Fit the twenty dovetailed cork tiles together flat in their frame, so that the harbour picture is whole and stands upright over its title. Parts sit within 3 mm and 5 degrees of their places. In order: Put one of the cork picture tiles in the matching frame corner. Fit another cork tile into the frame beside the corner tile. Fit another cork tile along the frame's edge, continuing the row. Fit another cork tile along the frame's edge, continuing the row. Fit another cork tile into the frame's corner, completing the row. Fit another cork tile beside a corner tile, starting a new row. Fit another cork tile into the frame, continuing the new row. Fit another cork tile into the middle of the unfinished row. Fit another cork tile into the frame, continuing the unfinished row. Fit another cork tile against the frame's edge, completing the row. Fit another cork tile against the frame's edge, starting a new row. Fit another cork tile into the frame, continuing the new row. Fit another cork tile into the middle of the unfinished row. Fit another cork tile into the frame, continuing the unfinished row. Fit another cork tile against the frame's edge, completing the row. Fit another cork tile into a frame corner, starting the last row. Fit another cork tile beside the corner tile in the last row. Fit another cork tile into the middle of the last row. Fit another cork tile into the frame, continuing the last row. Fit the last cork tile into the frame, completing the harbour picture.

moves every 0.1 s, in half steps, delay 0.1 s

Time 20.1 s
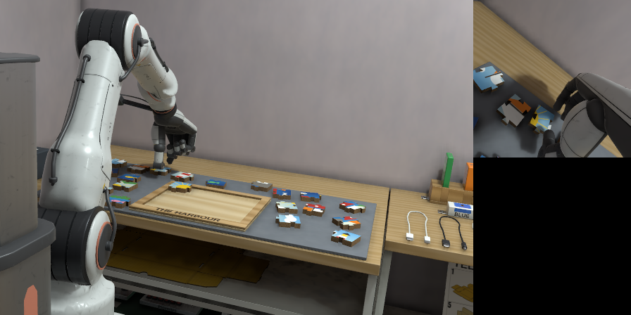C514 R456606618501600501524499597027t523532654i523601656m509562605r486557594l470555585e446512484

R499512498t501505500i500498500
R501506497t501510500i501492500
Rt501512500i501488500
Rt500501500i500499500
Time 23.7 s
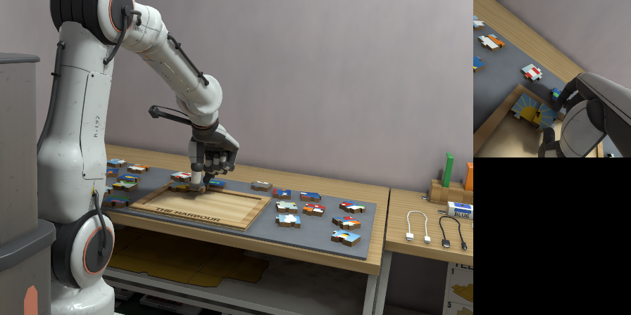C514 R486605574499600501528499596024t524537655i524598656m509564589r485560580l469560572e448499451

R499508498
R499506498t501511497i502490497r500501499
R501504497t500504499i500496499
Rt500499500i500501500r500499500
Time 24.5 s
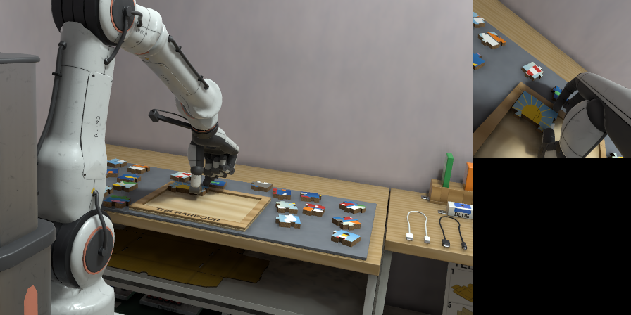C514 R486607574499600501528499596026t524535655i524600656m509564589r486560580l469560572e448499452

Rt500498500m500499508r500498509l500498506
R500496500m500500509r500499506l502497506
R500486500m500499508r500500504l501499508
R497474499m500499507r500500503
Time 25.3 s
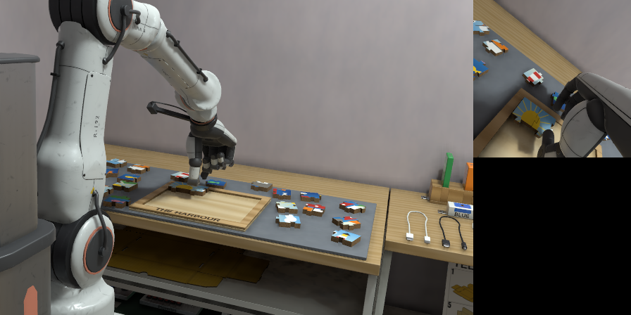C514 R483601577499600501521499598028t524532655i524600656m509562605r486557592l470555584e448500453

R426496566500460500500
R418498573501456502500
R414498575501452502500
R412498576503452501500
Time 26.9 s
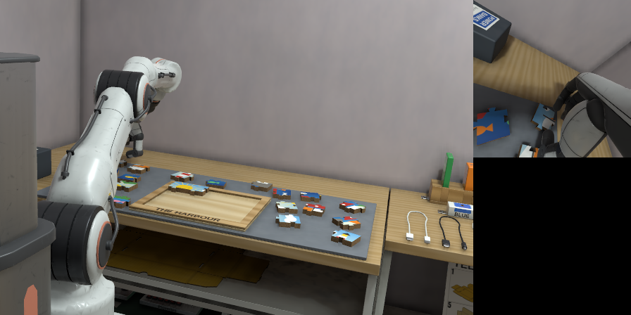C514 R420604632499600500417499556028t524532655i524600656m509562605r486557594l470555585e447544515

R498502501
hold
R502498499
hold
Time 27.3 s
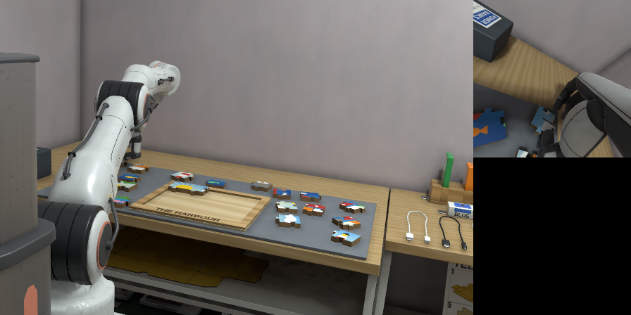C514 R419605633499600500416499555028t524532655i524600656m509562605r486557594l470555585e447545516

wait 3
R501496497
R503496497
hold
hold
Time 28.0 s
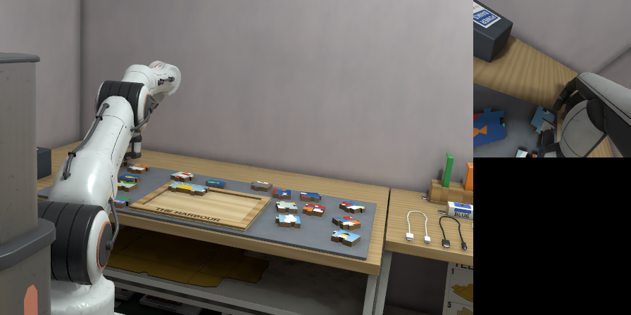C514 R419605633499600500416499555028t524532655i524600656m509562605r486557594l470555585e447545516

hold
R499504498
R499510498
R499514498
R502510499502500499500t500505500i500497500
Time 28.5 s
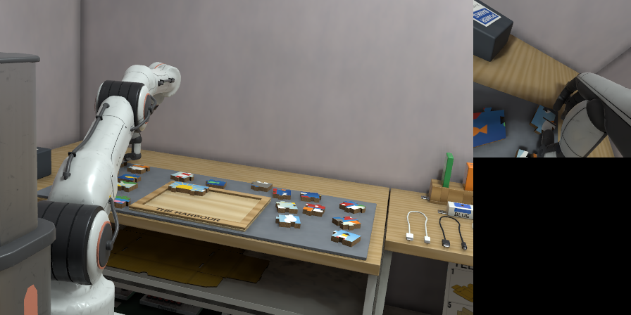C514 R419606633499600500416499555028t524532655i524600656m509562605r486557594l470555585e447545516

R502506499t501511500i501492500
R501500497t500506500i500495500
Rt500503498i501497498m500500499r500500499l501500499
Rt500508496i501492496m500500496r500500496l501501496
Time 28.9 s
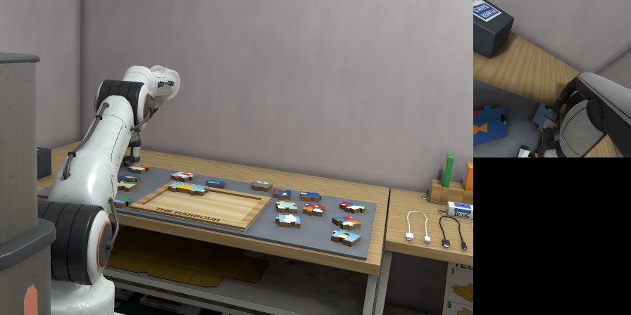C514 R419608633499600501416499555022t524537656i524598658m509562605r486557594l470555585e447545515

Rt501514494i502487494m500499495
R501494497m500500495r500500496l501501496
R501480497m500500495r500500496l501501496
R503466497m500500496r500501496
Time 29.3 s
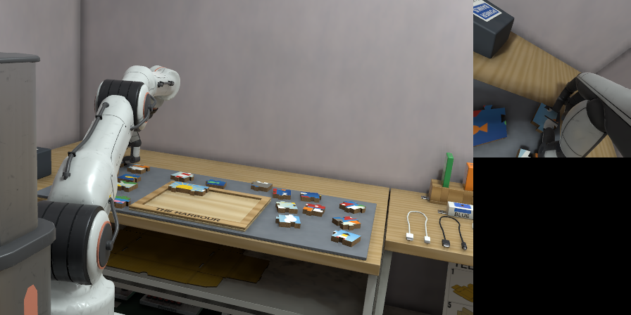C514 R419608633499600501416499555022t524536655i524598656m509562599r486557589l470556580e447545515

R511460489500510500500m500500496r500501496l500501497
R518462482500522500500m500500496r500501496l500501497
R528472473500532500500
R536486467500538500500m500500496r499501496l500501497
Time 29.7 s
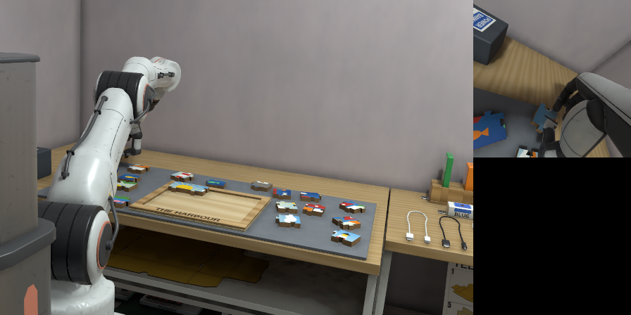C514 R422600631499600501423499563022t524536655i524598656m509562594r486558583l470558576e447533508

R539492464500540500500
R545492457500550500500m500501497r499502498l500501498
R555496449500562500500
R557496446500564500500m500502498r500502499
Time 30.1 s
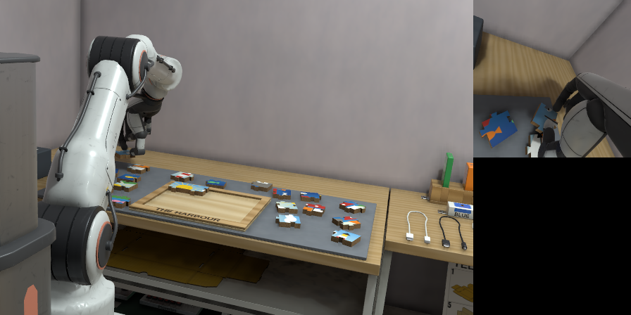C514 R431599623498600501450499587023t524536655i524598656m509562590r486559580l469559573e447517492

R551498451499558498500
R547498457498554496500
R545498457500552496500
R547496457501552497500
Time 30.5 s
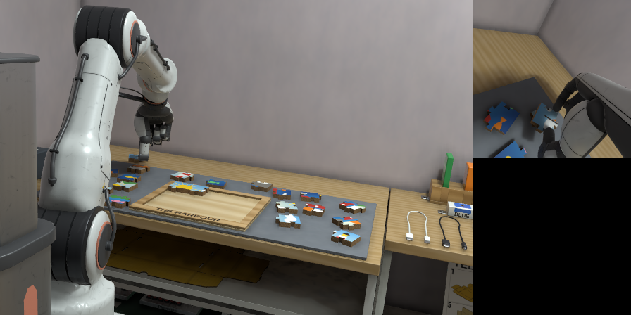C514 R442599613498600501492498600024t524536655i524598656m509564589r486560580l469559573e445508478

R547498457499552498500
R548498458497550497500
R549498458497554497500
R552496454498558496500
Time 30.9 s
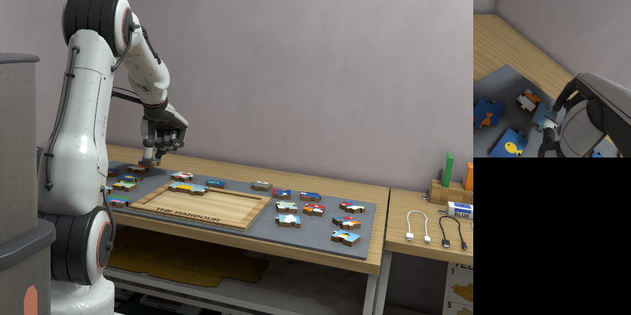C514 R452599604498600502531499595024t524536655i524598656m509564589r486560580l469559573e444504469

R555496451498562496500
R563496443498572496500
R571498438498580496500
R574498434497582497500
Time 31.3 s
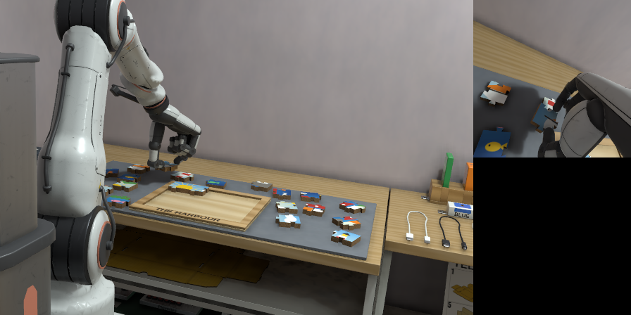C514 R463599594498600503567499574024t524536655i524598656m509564589r486560580l469559573e443503466

R576498433497584497500
R574498434497584497500
R571500438497582497500
R565506443497574499500
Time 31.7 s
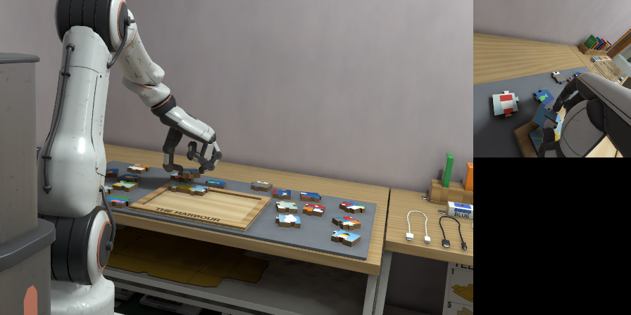C514 R481599578500600504599499513024t524536655i524598656m509564589r486560580l469559573e444504468

R555512451496562500500
R539514464496546500500
R524512479497528497500
R511506491497512497500
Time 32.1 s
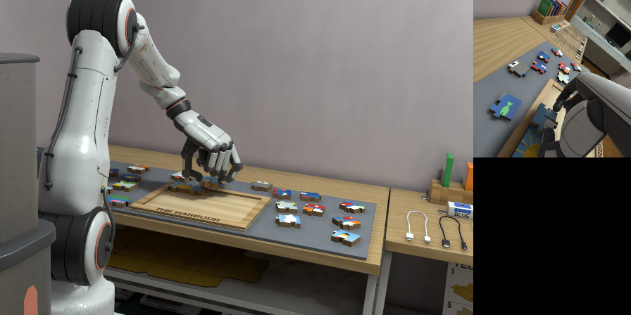C514 R491601569501600503596499473024t524536655i524598656m509564589r486560580l469559573e447506474

R503500497
hold
hold
hold
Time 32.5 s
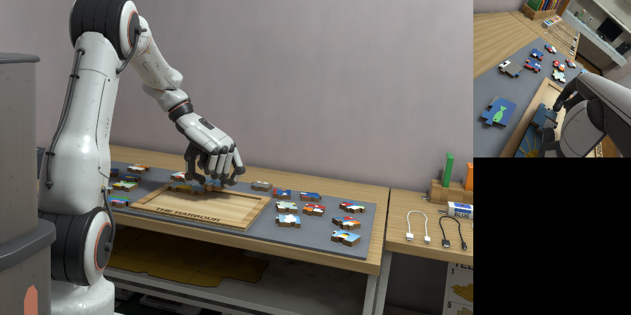C514 R492602569503600502595498470024t524536655i524598656m509564589r486560580l469559573e447506474

hold
R500500500
hold
R499498498
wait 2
R503502497500498500500
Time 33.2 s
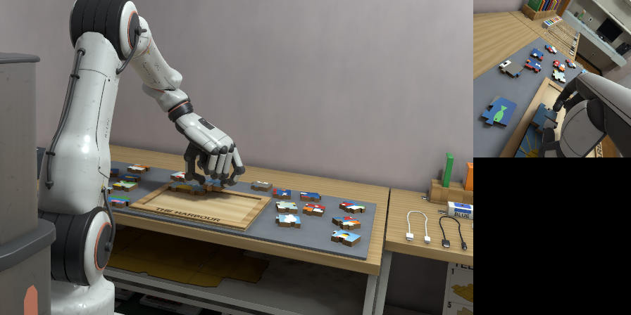C514 R492602569503600501595498470024t524536655i524598656m509564589r486560580l469559573e447506475

R504506494498496501500
R504506494
R502504495
R501504497
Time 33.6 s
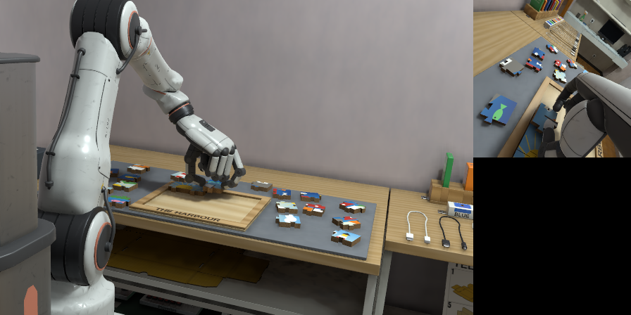C514 R493604568502600501596498472024t524536655i524598656m509564589r486560580l469559573e447506474

R499504498
R499504498
hold
R501498497
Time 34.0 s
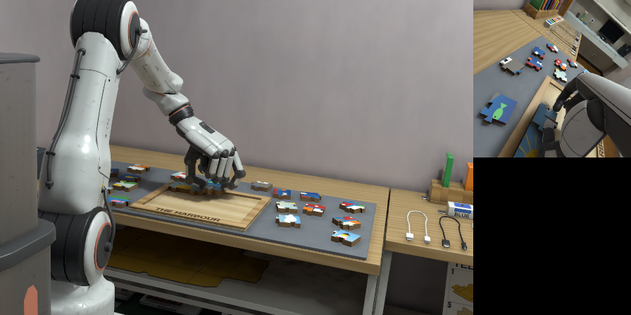C514 R493605568502600501596498472024t524536655i524598656m509564589r486560580l469559573e447506475

hold
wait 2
R499504498503500501500
R499508498t501511496i502490496r500501499
Rt500504499i500496499
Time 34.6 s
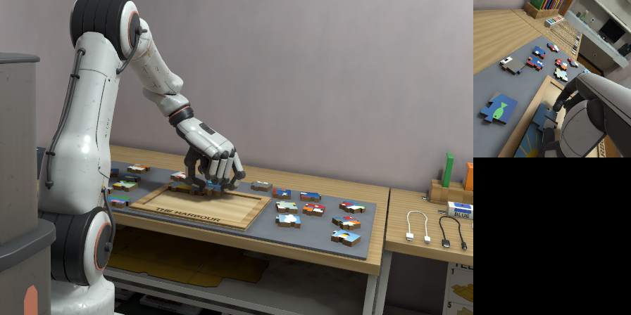C514 R493606568502600502596499472024t524536655i524598656m509564589r486560580l469559573e447506475

Rt500499500i500501500r500499500
Rt500498500r500499500
Rt500497500i500503500
Rm500499504r500499502l500499502
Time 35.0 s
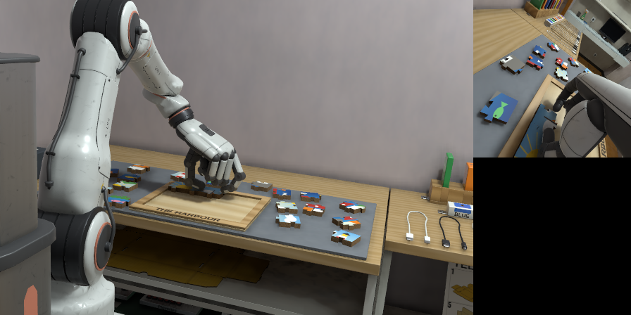C514 R493606568502600502596499472026t524535655i524599656m509564589r486560580l469559573e447506475

Rm500499508l500499504
Rt500499500m500499508r500498508l500499505
R501496497m500500509l502496505
R501486497m500499508l501497505
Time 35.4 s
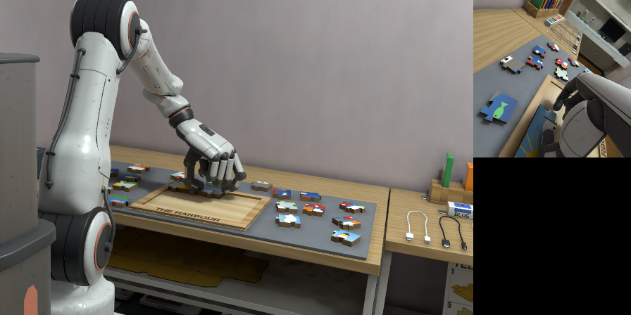C514 R493606568502600502596499472028t524533655i524601657m509563598r486557587l469557578e447506474

R503476497t499499500m500499507r500500503l501499505
R512474488r500500503l500501504
R529482475500496500500r500500503l501500503
R551488455500490500500r500500503
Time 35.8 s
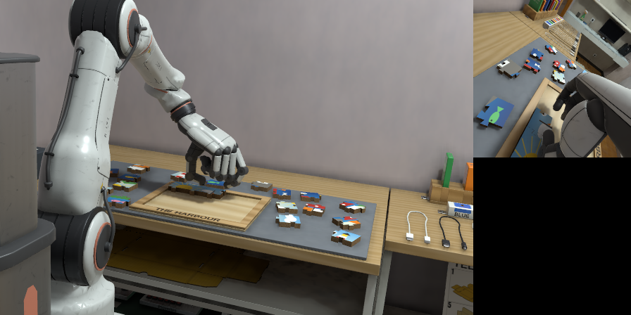C514 R494602567502600502596499472028t523532655i524601657m509562605r486557590l470556583e447506473

R571492438500488500500r500500503l500500501
R589496422498486501500
R597498416497484499500
R598498413499484498500
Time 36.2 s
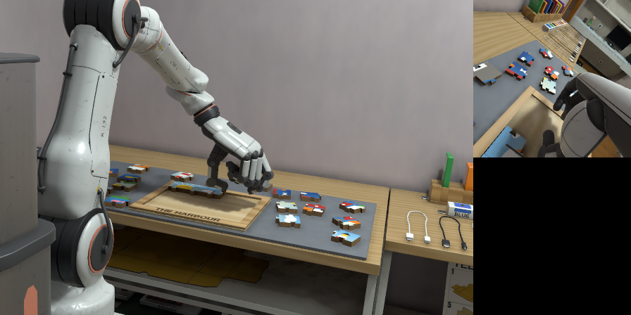C514 R514601551501600501599499484028t523532655i524601657m509562605r486557594l470556585e449501458

R596498414499486498500
R591504421497486499500
R580510432497488497500
R559516449498492496500
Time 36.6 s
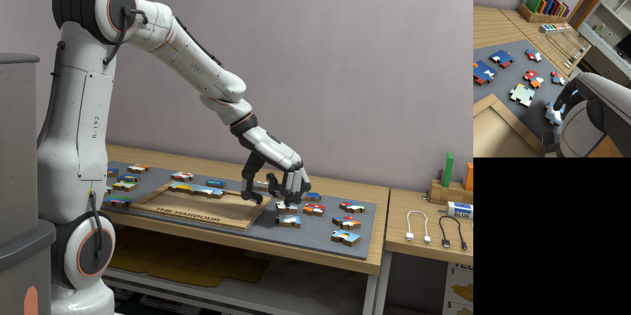C514 R533602534500600500600500495028t523532655i524601657m509562605r486557594l470556585e450499449

R536518467498494496500
R517512484
hold
hold
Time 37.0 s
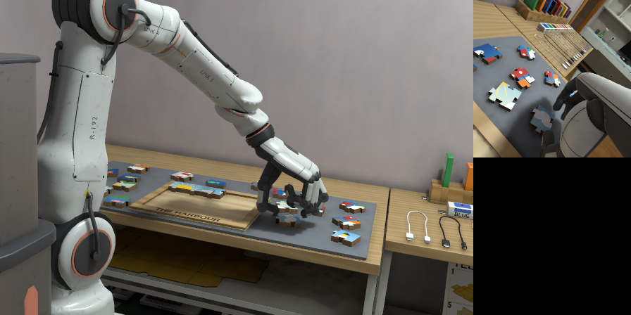C514 R538605530501600499600499498028t523532655i524601657m509562605r486557594l470556585e450499448

hold
R499500498
hold
R502506499
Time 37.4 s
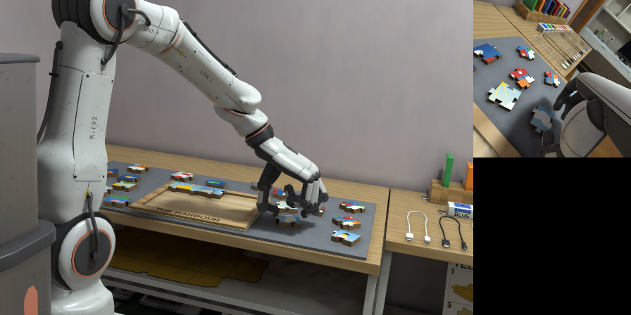C514 R538605529501600499600499498028t523532655i524601657m509562605r486557594l470556585e450499448

R502512499
R501516497
R499512498t501505500i500498500
R500506500t501511500i500492500
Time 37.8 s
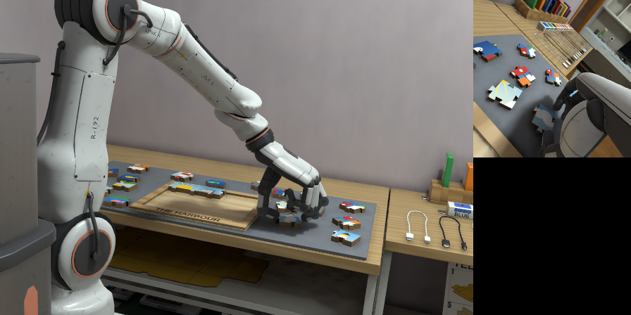C514 R538608529501600499600499498027t523533655i524601657m509562605r486557594l470556585e451499449

R500502500t501512500i501488500
Rt500501499i500499499
Rt500506496i501494496m500500497r499500497l501500497
Rt501512494i502489494m500499495r500500496
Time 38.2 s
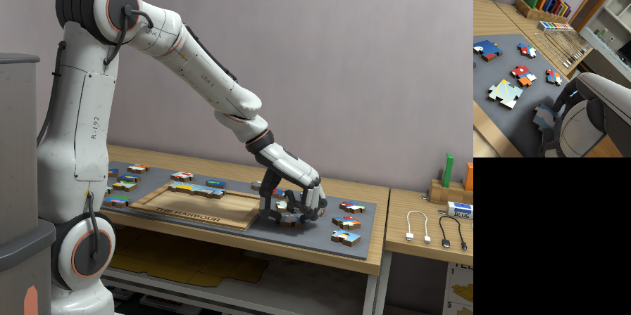C514 R539608530501600499600499498022t524537655i524598657m509562604r486557593l470556584e451499449

R499496498t501514495i502487495r500500496l501501496
R499482498i502486495m500500495r500500496l501501496
R498466501500498500500m500500495r500500496
R491460510500490500500r500501496l500501497
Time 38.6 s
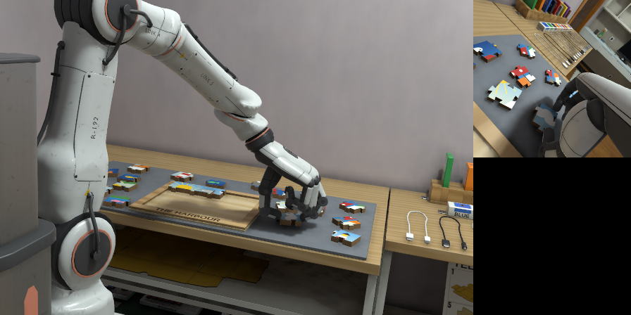C514 R538605530501600499600499498022t524537655i524598657m509561597r486557587l470557579e450499448

R481464521500478500500m500500496r500501496l500501497
R467474540502458499500m500500496r500501496l500501497
R453486554503442501500
R447494561503436501500m500501497r499501497l500501497
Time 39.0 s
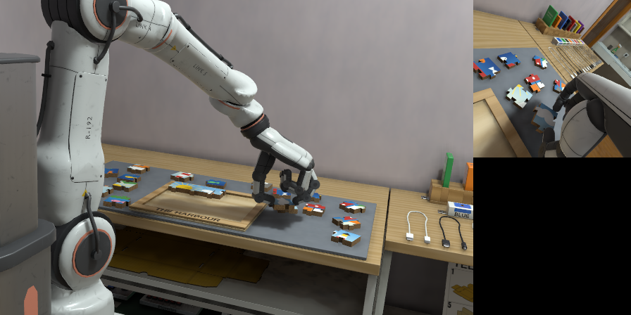C514 R532599538502600500596499527022t524537655i524598657m509561593r486558583l470558575e447498443

R447498565503432501500
R452500561503436503500m500502498r499502498l500501498
R457498553503444503500
R461498547503452503500
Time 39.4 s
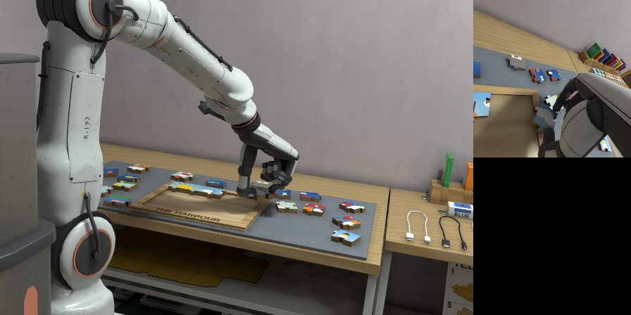C514 R521599551501600500574499567023t524537655i524598657m509563590r486560580l469559573e447498443

R461500547504452505500m500501499r500502499
R461504547504452505500
R464506548505452502500
R468510542505458502500
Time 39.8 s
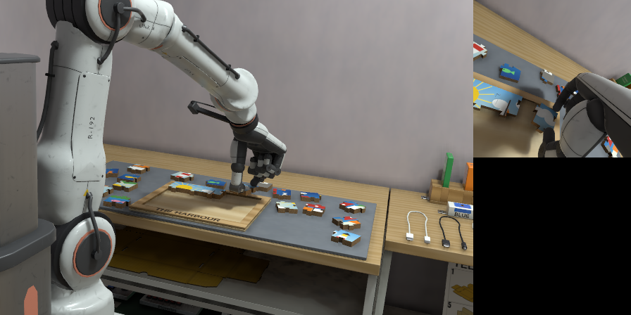C514 R513600561500600501546499589023t524537655i524598657m509564589r486561580l469559573e449499448

R473512533503466503500
R482512520502478504500
hold
hold
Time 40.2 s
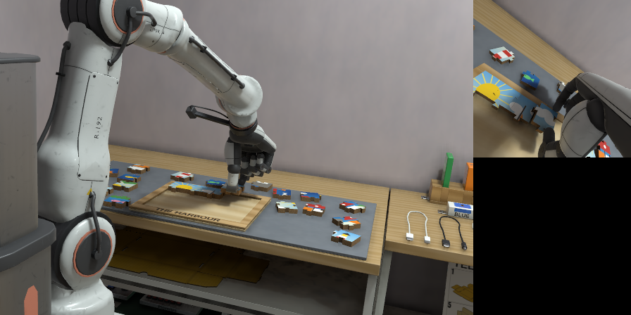C514 R509602566499600501530499596023t524537655i524598657m509564589r486561580l469559573e452500452

R499498498
R499498498503500501500
hold
hold
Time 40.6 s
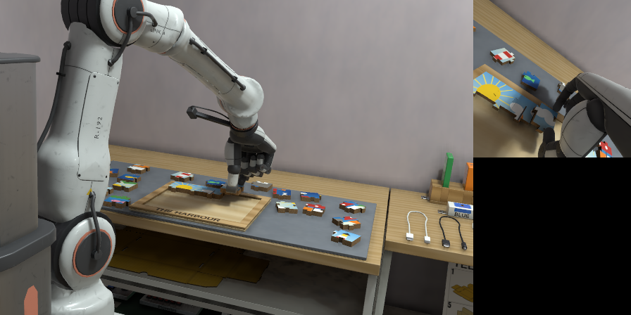C514 R509602566498600502530498595023t524537655i524598657m509564589r486561580l469559573e452500451

hold
R498504501
R499506503499498498500
R501506502
R503504501
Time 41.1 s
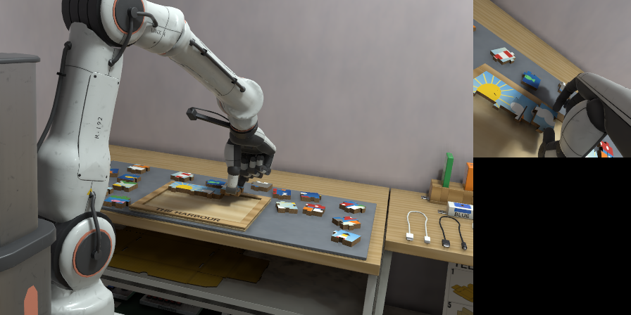C514 R509603567499600502529499596023t524537655i524598657m509564589r486561580l469559573e452500452

R500506500
R499504498
R499502498
hold
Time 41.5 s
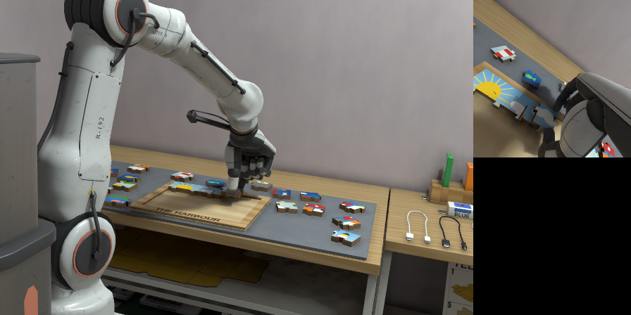C514 R509605567499600502529499596023t524537655i524598657m509564589r486561580l469559573e453500453

hold
R499504498
R499508498
R500508500
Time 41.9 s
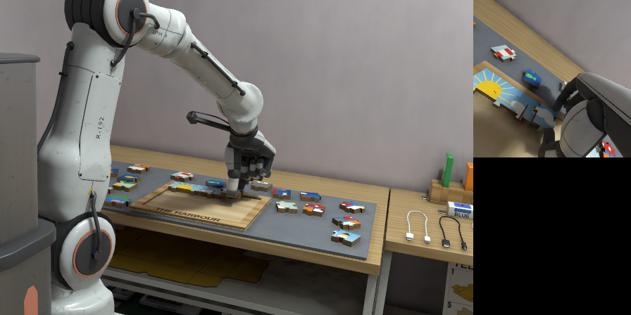C514 R509606567499600502529499596023t524537655i524598657m509564589r486561580l469559573e453500453

R500506500t501511496i502490496
Rt500504499i500496499
Rt500499500i500501500
Rt500498500
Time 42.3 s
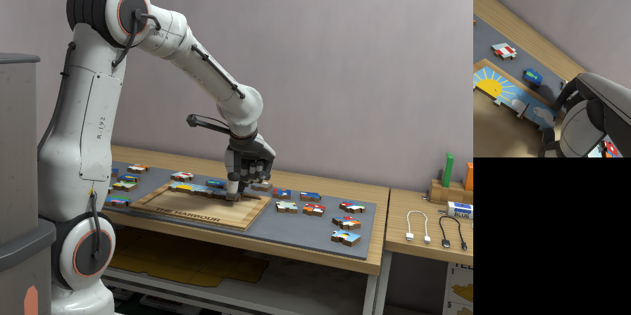C514 R509607567499600502529499596024t524537655i524598657m509564589r486561580l469559573e453500453

Rt500497500i500503500
Rt500497500m500499504r500499502l500499502
Ri500501500m500498509r500500505l500499504
Rt500498500m500497511r500499506l501497507
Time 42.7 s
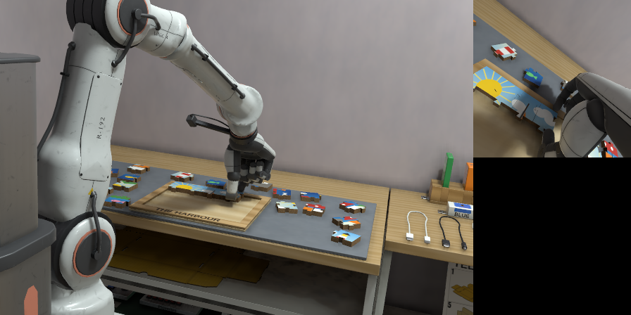C514 R509607567499600502529499596027t524534655i523601657m509563594r486560582l469558575e453500453

Rm500499510r500499504l501499504
R501486497m500500507r500496506l501497505
R503474497r500497505l501498504
R512472488500502500500r500498505l501498504
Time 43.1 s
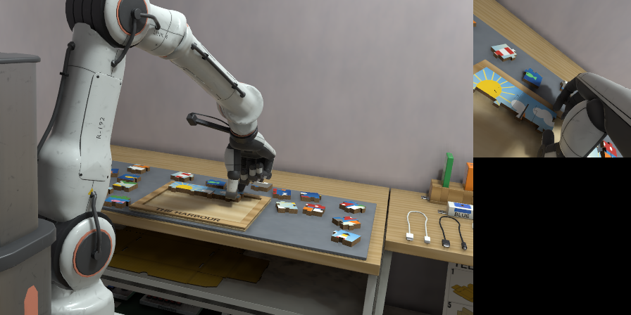C514 R509604567499600502529498596028t524532655i524601657m509562604r486557590l470555581e453500453

R524478475500506500500m500500501r500500503l501500502
R545484457500508500500r500500503l500501502
R564490441500510500500
R578498428500512500500
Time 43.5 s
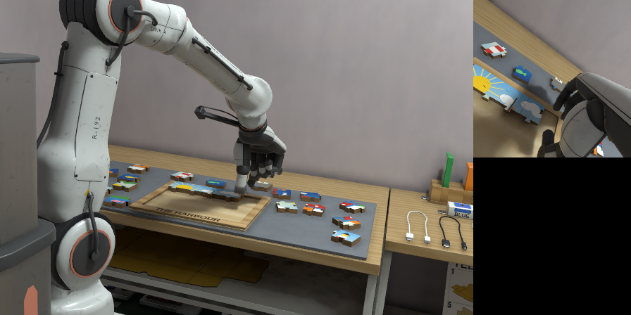C514 R519601558499600502534498594028t524532655i524601657m509562605r486557594l470555584e452499449

R586498421499514498500
R589498417497514499500
R587500418497514499500
R589502417497514497500
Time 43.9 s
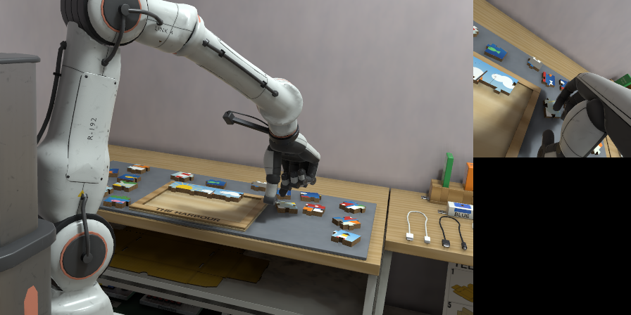C514 R535600543499600503543498590028t524532655i524601657m509562605r486557594l470555585e453499447

R589500417497516497500
R589498417497516499500
R588500420497514499500
R581508425497512499500
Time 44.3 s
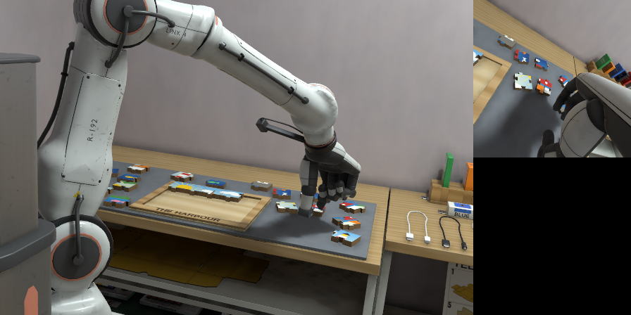C514 R555601526499600502553498585028t524532655i524601657m509562605r486557594l470555585e457500446

R574512432498512496500
R553518452498510496500
R533518471
R514514488497502499500
